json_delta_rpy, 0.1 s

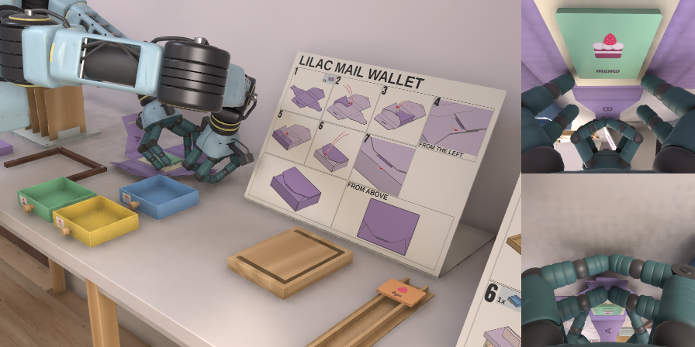R 414 -247 6, 2 38 -93, -100 4 0, 0, tips 19 -6 110, 19 7 110, -19 6 109, -19 -8 109. L 419 -147 20, -1 -53 -85, 100 -4 1, 64, tips 19 40 124, 19 -40 123, -19 -41 124, -19 40 124. Base. Camera -409 -1157 521, 68 63 -38, 68 -73 0

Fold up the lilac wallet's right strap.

{"right": {"position": {"x": 0.1, "y": 2.8, "z": 0.1}, "rotation": {"roll": 0.5, "pitch": 0.0, "yaw": 0.0}}, "left": {"grip": 0.61}}
